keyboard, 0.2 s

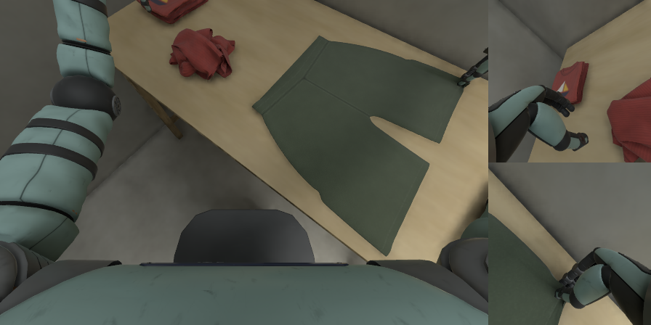R 691 404 409, -2 100 -2, 62 3 78, 1, tips 13 24 104, 18 37 104, 3 39 105. L -248 270 535, 0 100 0, 9 0 -100, 40, tips 13 -13 104, 18 -65 105, 4 -66 105. Base. Head 0 56. Camera 417, 0 95 31, 100 0 0

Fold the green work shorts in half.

R> a1 r7 s1 x1 thumb 0 1 0
